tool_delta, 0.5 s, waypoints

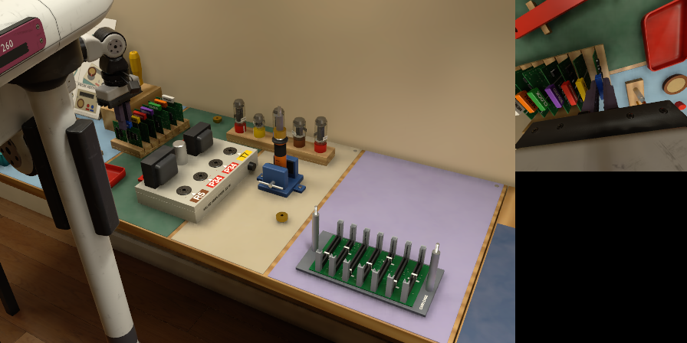R -379 667 1263, 0 100 0, -56 0 -83, 9. Base. Camera 751, -2 55 83, 100 4 0

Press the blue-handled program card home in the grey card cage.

R500500474500500500491 B500500500
